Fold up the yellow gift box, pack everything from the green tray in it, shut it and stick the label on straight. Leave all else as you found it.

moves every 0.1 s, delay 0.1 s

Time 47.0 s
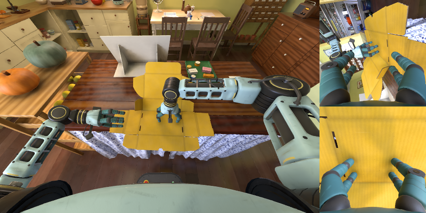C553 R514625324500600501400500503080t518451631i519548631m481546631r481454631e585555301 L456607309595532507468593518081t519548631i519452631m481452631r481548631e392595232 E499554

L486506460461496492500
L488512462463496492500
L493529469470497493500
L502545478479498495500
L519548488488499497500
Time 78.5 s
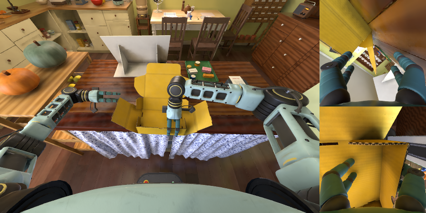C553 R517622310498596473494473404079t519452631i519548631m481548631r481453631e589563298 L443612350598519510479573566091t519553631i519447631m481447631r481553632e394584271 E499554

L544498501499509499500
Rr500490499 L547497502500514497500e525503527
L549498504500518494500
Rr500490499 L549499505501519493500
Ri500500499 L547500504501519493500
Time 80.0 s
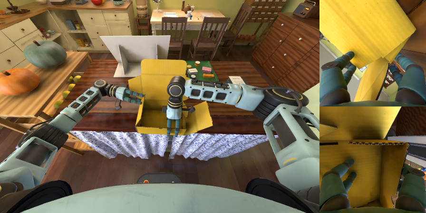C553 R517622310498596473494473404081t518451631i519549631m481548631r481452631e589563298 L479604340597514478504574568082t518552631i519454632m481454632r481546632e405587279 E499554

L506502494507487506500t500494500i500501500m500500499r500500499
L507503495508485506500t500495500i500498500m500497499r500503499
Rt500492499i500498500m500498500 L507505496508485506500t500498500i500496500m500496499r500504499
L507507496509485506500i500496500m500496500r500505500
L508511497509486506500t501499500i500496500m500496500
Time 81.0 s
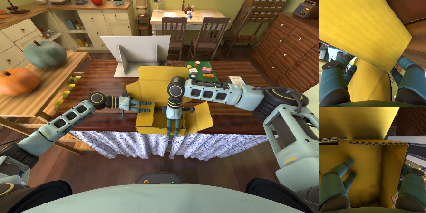C553 R517622310499596473494473404081t518450631i519548631m481548631r481452631e589562298 L484610336593532517468550581081t518551631i519454631m481454632r481547632e391586263 E499554

Rt500495499i500499500r500490498 L495506499502483504500t500502501i500494500m500494500r500506500
L493503499500481505500t501500500i500496500m500496500r500504500
L493502496496481509500t501498500
Rr500491499 L494501494492482512500t500496500i500506500m500505500r500495500
Rt500496500 L496500495492487510500t500489502i500518501m500516501r500484501
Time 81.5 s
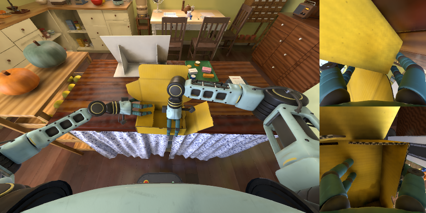C553 R517622310499596473494473404082t518450630i519548631m481548631r481452631e589562298 L482612335584539537447543573092t518555631i519447631m481448632r481552632e385579259 E499554

L498500498495492506500t500482502i500526500m500524500r500476500
Rt500496501m500499501 Lt500488501i500519500m500517500r500484500
Rt500497501 Lt500490499m500510498r500487498
Ri500498500 L501501501t500494499i500504499m500499499r500494499
Lt500497499i500500499m500494499r500499499
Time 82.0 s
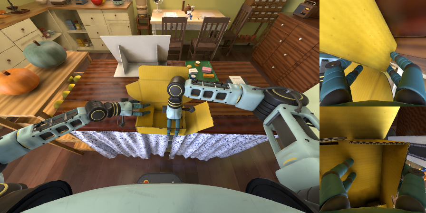C553 R517622310499596473494473404082t519451631i519549631m481549631r481451631e589562298 L481612333575549544435543563068t518545632i519461632m481469632r481539632e383574259 E499554

Rt500497500 Lt500499500i500499499m500494500r500500499
Rm500497500 L502501497496498503500t500499500i500501500m500499500r500499500
Rr500493499 L501501494490496506500t500501500i500500501m500503500r500500501
L501502491485493508500t500503500i500498500m500501500r500502500
Rt500498500i500497500m500497500 L501503489482491508500t500501500i500499500m500502500r500498500
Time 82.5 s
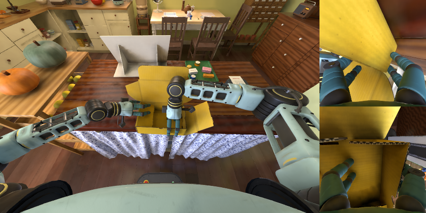C553 R517622310499596473494473404081t519451631i519549631m481549631r481451631e589562298 L481612332573553543432543560070t518546631i519460631m481465631r481543632e383574260 E499554

Rr500493500 L501503488480491509500i500499500m500500501r500495500
Rr500494500 L502502491478494510500t500496500i500499500m500491500r500502500
L502503493476496510500i500504500m500504500r500497500e512500524
Rm500497501 L502503494475496509500t500494500i500510499m500511498r500493500
L501503494474496508500
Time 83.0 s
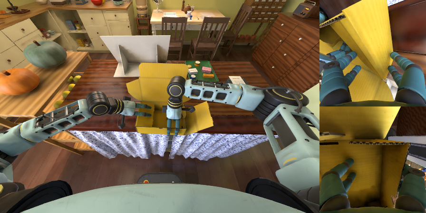C553 R517622310498596474494474404080t519451631i519548631m481548631r481451631e589562298 L480613327560574531421548537071t518545631i519457631m481463632r481546632e386575266 E499554

Rt500499501i500498501r500495500 L501504493474495507500t500494500i500511499m500511498r500491499
L501504492474495505500t500499500i500498500m500487500r500498499
L501505491475494504500t500497500i500499500m500497501r500501499
L501505494481495506500t500495500i500498500r500502500
Rr500496500 L502505497490497509500m500500501
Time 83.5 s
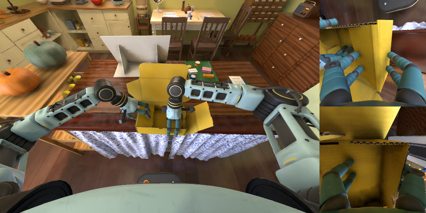C553 R517622310499596474494474404081t519451631i519549631m481548631r481451631e589562298 L480615323551586504414550511062t518540631i519462631m481468631r481540631e392576275 E499554

L502506500497499511500t500496500i500506500m500506499r500493500
L502506500500500512500t500496500i500510500m500509499r500489500
L502506501500500513500t500495499i500510499m500511498r500488499
Rt499500500 L502506501500500514500t500494499i500509499m500510498r500491499
Rr500497500 L502506501501500513500
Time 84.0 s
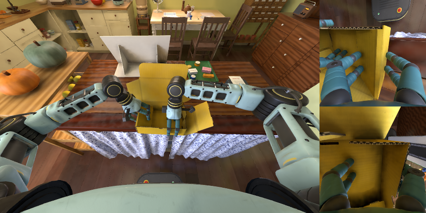C553 R517622310499596474495474404081t519451631i519549631m481549631r481451631e589562298 L480617322537593498407537505050t518535631i519469631m481472630r481535631e397576281 E499554

Rm500496500 L502506501501501511500
Ri500496500 L501506501501500510500i500501500m500504500
L501506501500500511500t500497500i500501500m500504500r500495500
L501506501501500512500t500493500i500506499m500508500r500490499
Rt499501501r500498501 L500506502501500512500t500492500i500508499m500510499r500489499
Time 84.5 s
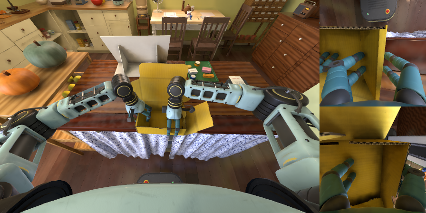C553 R517622310498596474494474404081t519451631i519548631m481548631r481451631e589562298 L480619322520598499402520505041t518531630i519474630m481477629r481531630e403575286 E499554

L500506502501500512500t500491499i500510498m500511498r500488498
Ri500497501 L499507502500500511500t500490498i500510498m500512497r500486497
L500506502500501512500t500490498i500510498m500512497r500486497
Rm500497501 L500506502501501512500t500489497i500509497m500512496r500485496
Rr500498500 L499505501t500490498i500509497m500512496r500485496
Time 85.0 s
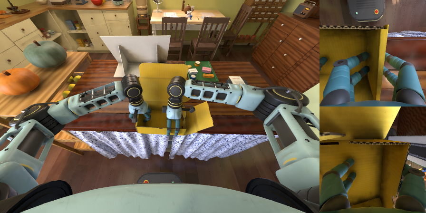C553 R517622311498597474494474404080t519451631i519548631m481548631r481451631e589562298 L478621322502600499400502505020t518522629i519486628m481487629r481522629e409574291 E499554

L499504501501500500500t500490498i500509497m500512496r500484495
Rr500499500 L498504502500500494500t500490498i500508497r500484495
Rt499501500 L498503502499500490500t500490497i500508497m500510496r500483494
L498503502499500487500t500490497i500508497m500511496r500484494
L497504502499500486500t500490497i500510496m500513494r500484494
